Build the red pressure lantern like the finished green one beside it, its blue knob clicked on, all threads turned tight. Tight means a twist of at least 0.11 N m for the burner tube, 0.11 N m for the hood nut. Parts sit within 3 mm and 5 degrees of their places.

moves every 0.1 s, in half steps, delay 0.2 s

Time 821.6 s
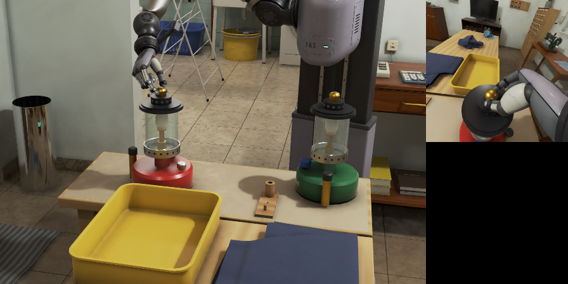C522 R470614624550580466443500418010t512523604i513554605m506537555r492534549e487541716

R506498503500548500500
R506498503500548500500
R506498503501548501500r499501499
R506498503501548501500
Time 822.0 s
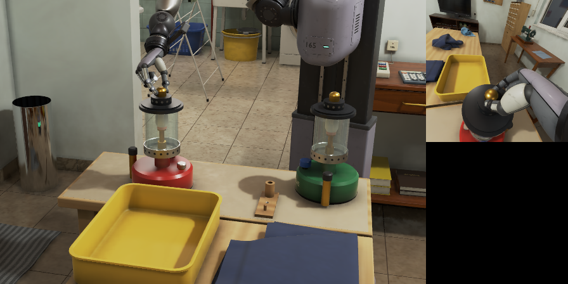C522 R470613624538580453421500438011t511523604i513554605m506538553r492535547e490536718

R506498503500548500500e509486490
R506498503500548500500
R506498503500548500500
R506498503501548501500
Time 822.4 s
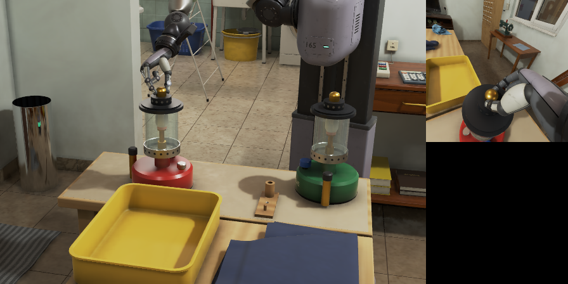C522 R470613624524580445408501461011t511523604i513554605m506538553r491536547e492533716

R506498503500548503500
R504498501500548503500t506522493
R506498500499548501500
R506498500500550500500
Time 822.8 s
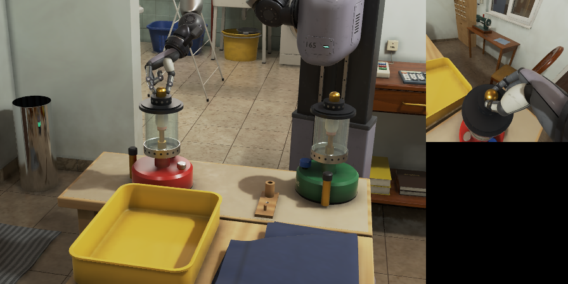C522 R470614624508580441401500487011t511523604i513554605m506538553r491536547e494531711

R506498500500550500500e519492450
R506498500500548500500
R506498500501546501500
R506498500501540501500
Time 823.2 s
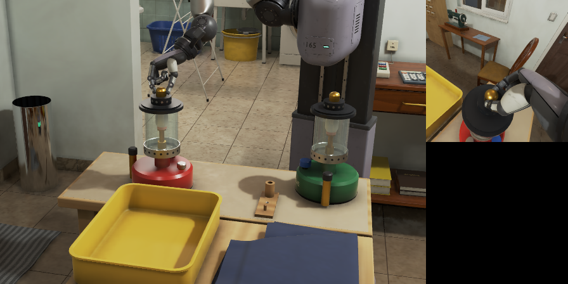C522 R471614624492580440401501514011t511523604i513554605m506538553r491536547e497529703

R506498500501534501500
hold
R503498500499512501500
hold
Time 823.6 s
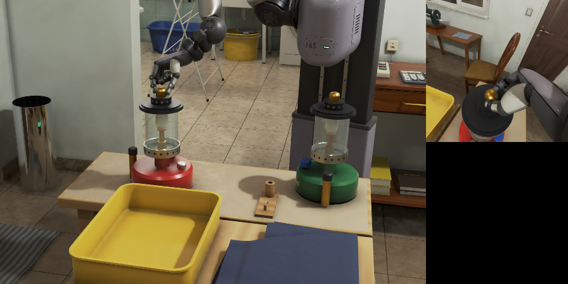C522 R471614625481580443405500533011t511523604i513554605m506538553r491536547e500528696

Rt507522492
hold
hold
R501498501500504500500
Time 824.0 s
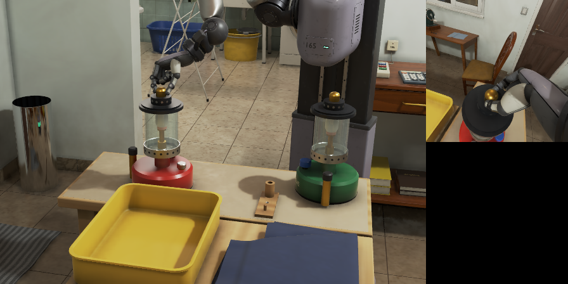C522 R471614624480580443406500534011t511523604i513554605m506538553r491536547e500528695

R501498501500508500500t507523492i504479492
R503496500500514500500
R503496500500522500500
R504496498501528501500
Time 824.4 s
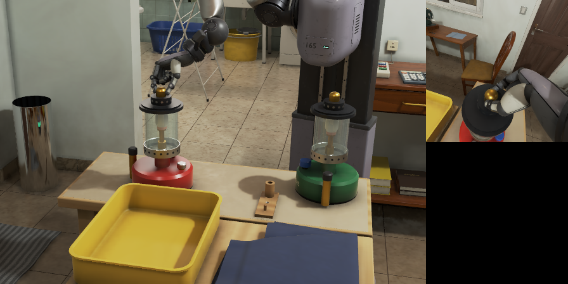C522 R471614625478580444407501537010t512523604i515554605m506538553r491536547e500529694

R504496498501530501500
R503496497499530501500
R503496497499526501500
R501496499499518501500t509523492i501478491
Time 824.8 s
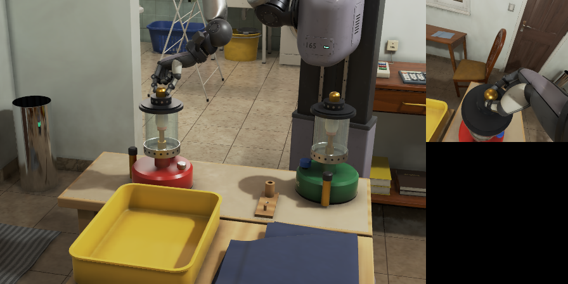C522 R471614625470580448414501551010t511524604i516555606m506538553r491536547e502529690

hold
R501496499501506501500
Ri495476489
Rt510523492i494477489
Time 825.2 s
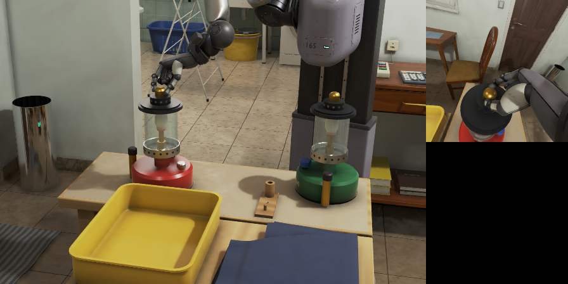C522 R471613625466580450418501557009t512524604i524553605m506538553r491536547e503529688

hold
Rt514524491i500479491
R501496499i503482493
Ri501481492
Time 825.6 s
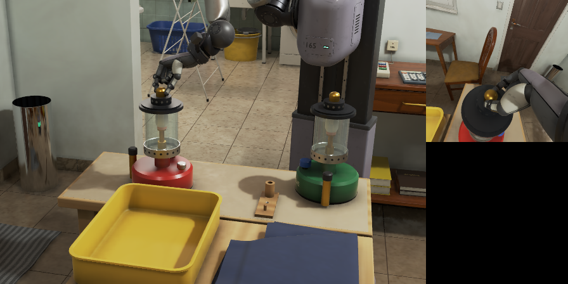C522 R471614625466580451418500558011t513522605i515554605m506538553r491536547e503529687

R501494496499500501500t507524491i498478491
Rt508525491i502481493
hold
R501494499
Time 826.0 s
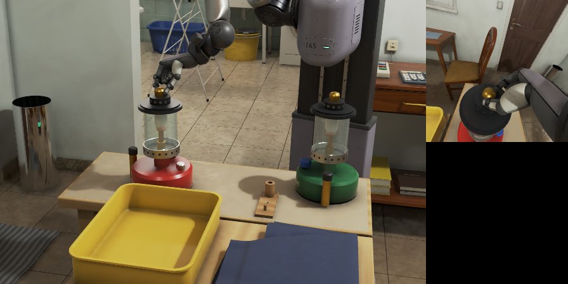C522 R471614625465580451418500558010t517523605i513553605m506538553r491536547e503529687

Rt505524491
Rt503515496i502489497
R500494500499498499500t500503500i500498500
R500496500t500499500i500501500
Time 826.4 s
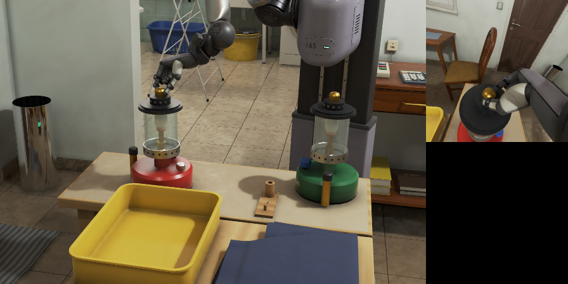C522 R471614625465580451418500558010t517523605i513553605m506538553r491536547e503529687

Rt501498500i500502500
Rt502498499i500504500
Rt501496499i500507500m500500501r500499501
Rt499497499m500499505r500499504
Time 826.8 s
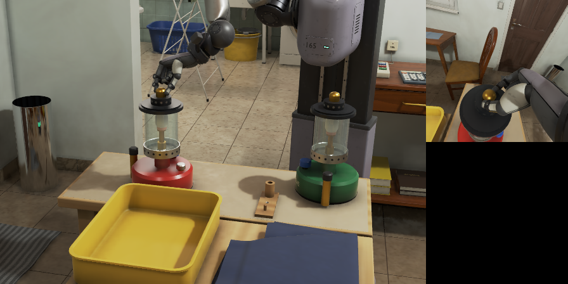C522 R471613625466580451418500557016t516518605i513556605m506538553r491536547e503529687

Rt497498499m500498506r500500505
Rt497500500m500499506r500500506
R503498500500498500500m500500505r501499505
R501498499500492500500
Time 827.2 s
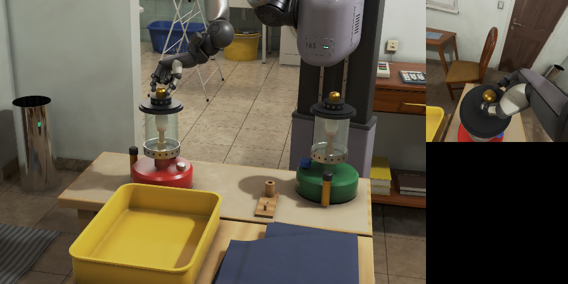C522 R471613625466580451418500557021t514515604i513562605m506536558r491535551e503529688

R501498499500482500500
R500500497500474500500r500500501
R498498496500466503500
R497498497500462503500
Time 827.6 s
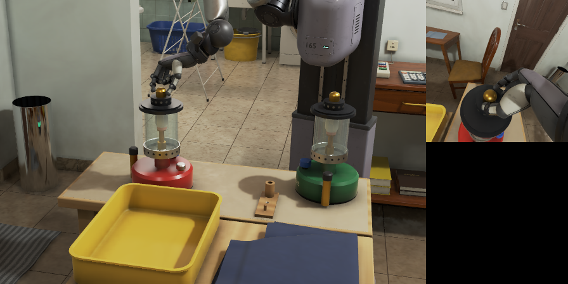C522 R471613624469580449415501552021t513516604i513562605m506536562r492534555e503529689

R499498499500462500500
R500500500500468500500
R501498499500474500500
hold
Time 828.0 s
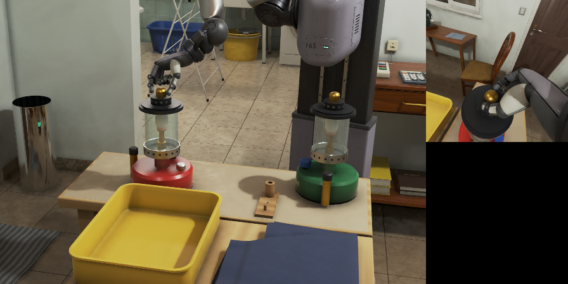C522 R470613624481580443405500532021t513516604i513562605m506536562r492534555e500529695

R503498500
hold
hold
hold
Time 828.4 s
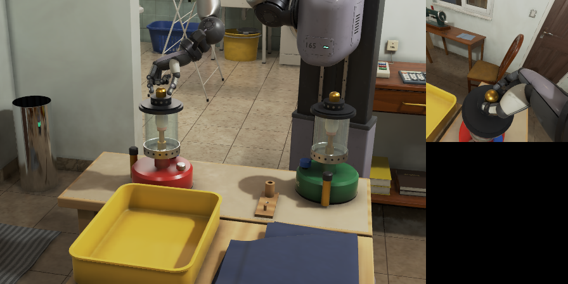C522 R470613624484580442403500526021t513516604i513562605m506536562r492534555e499529697

Rt500505500i500495500
hold
Rt500505500
Rt499500500i500495500
hold
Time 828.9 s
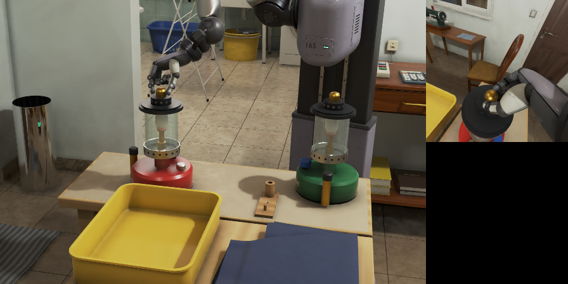C522 R470613624484580442403500526015t513519605i513558605m506536562r492534555e499529697

Rt500499500i500495500
Rt500505499i500497499
Rt501516496i502488496m500500499r500500498
Rt502525492i504479491m500500497
Rt503527490i505476489r500500497
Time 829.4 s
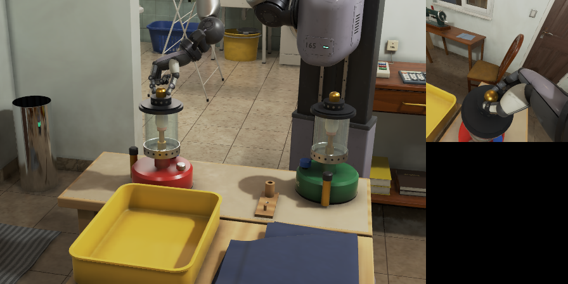C522 R470614624484580442403500526014t513519604i513554605m506536562r492534555e499529697

R503498500500502500500m500500497
R503496500500504500500m500500497r500500498
R503496500500508500500r500500498
R503496500500514500500m500500497r500500498
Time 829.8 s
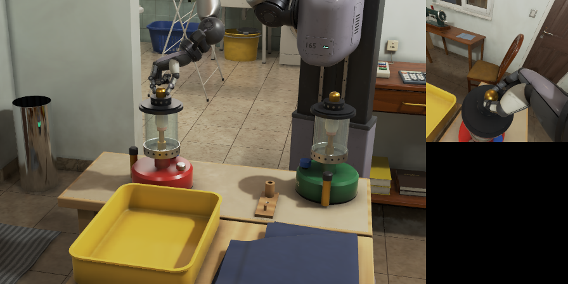C522 R470614624484580442404500526011t513522604i513553605m506537558r492534552e499529697

R504498498500520500500
R504498498500522500500m500500498r500500498
R504498501500522500500
R504498501500518500500m500501498r500501498
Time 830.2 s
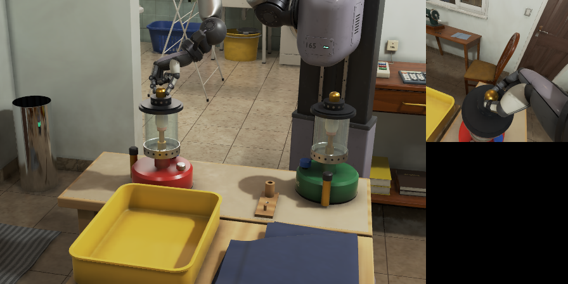C522 R470614623481580443405500532011t512522604i513553605m506537555r492534550e500528695

R504498501500514500500
hold
hold
Rt505525491r500501499
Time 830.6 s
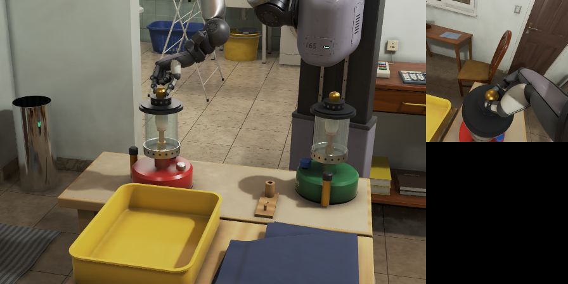C522 R471614623475580446409500542011t511522604i513553605m506537553r492535548e501529692

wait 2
R503498500499502501500
R503498500499506501500
R503498500500510500500
R503498500500512500500
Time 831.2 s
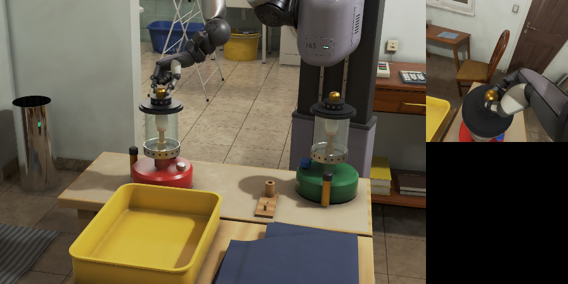C522 R471614624474580446410500544011t511522604i513553605m506538553r492536547e502529691

R503498500501510501500
Rt507525491
R503498500500504500500
hold
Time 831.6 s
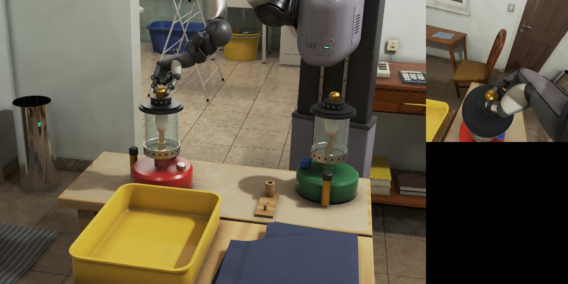C522 R471614623471580448413500549011t510522604i513553605m506538553r492536547e502529689

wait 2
Rt504516496i502485495
R501498501501498501500t501503499i501497499
Rt500499500i500501500
Rt500498500i500502500
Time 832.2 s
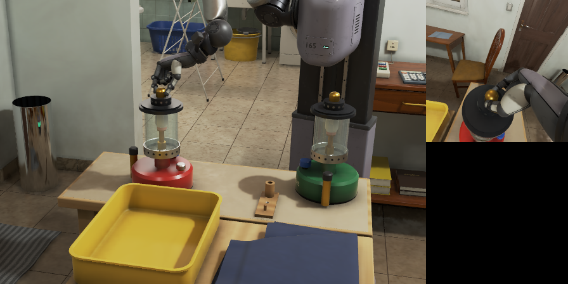C522 R471614623471580448413500549011t511522604i513554605m506538553r492536547e502529689

Rt501497500i500503500
Rt501496500i500505500m500500501r500499501
Rt502496500i500505500m500499505r500499504
Rt501498500i500504500m500500505
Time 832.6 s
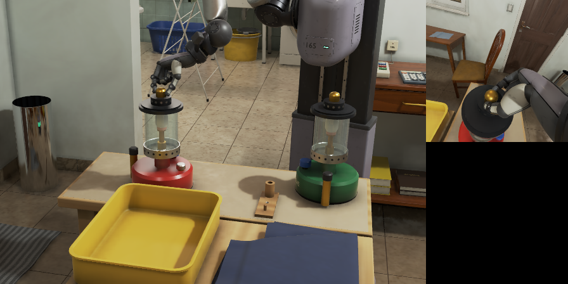C522 R471614624471580448413500549016t511519604i513557605m506538553r492536547e502529689

R503494500i500503500m499500505r500499505
R503480500m499500505r500499504
R499460501r500499504
R477446514496504502500m500500502
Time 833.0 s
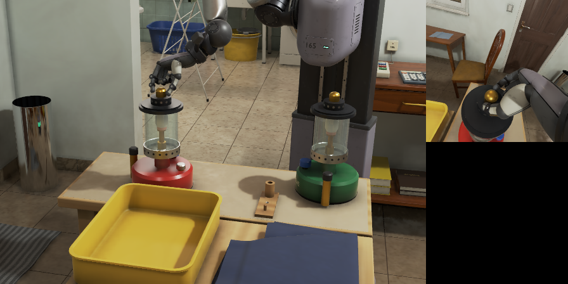C522 R471613624471580448413500549021t512516604i513562605m505537559r492534552e502529690

R450442528494506503500m500500501
R419456548492510506500
R395476562488512508500
R387502573486512509500
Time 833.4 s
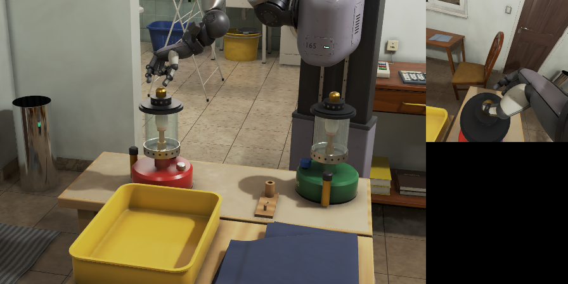C522 R466605626469579447414500550021t512516604i513562605m505537562r492534555e502526697

R388522582485514511500
R392536586486514512500
R397544587486514512500e454544553
R402548584488514510500e457550550
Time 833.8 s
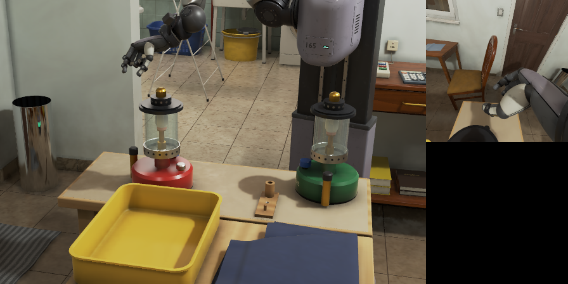C522 R449605636463574444417500556021t512516604i513562605m505537562r492534555e497528705

R412548579488512508500
R428540564490510508500
R448530548492508506500
R472518528
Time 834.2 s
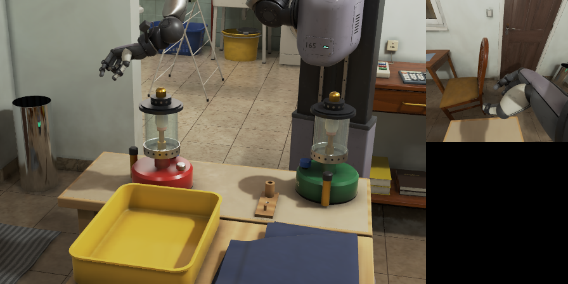C522 R431613651454567442422500562021t512516604i513562605m505537562r492534555e489537715

hold
hold
hold
hold
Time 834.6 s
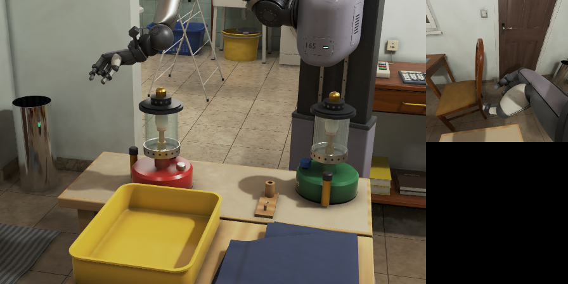C522 R426616655451564441423500564021t512516604i513562605m505537562r492534555e488540717

hold
hold
hold
hold
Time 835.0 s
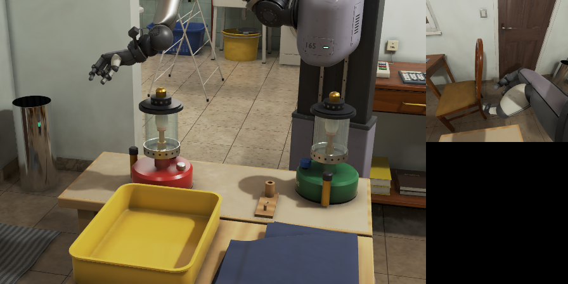C522 R425616656451564441423500564021t512516604i513562605m505537562r492534555e488540717

hold
hold
hold
hold
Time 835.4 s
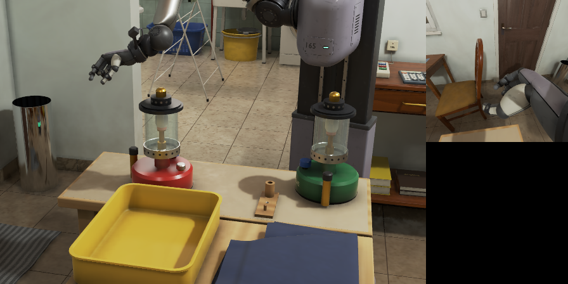C522 R425616656451564441423500564021t512516604i513562605m505537562r492534555e488540717

done
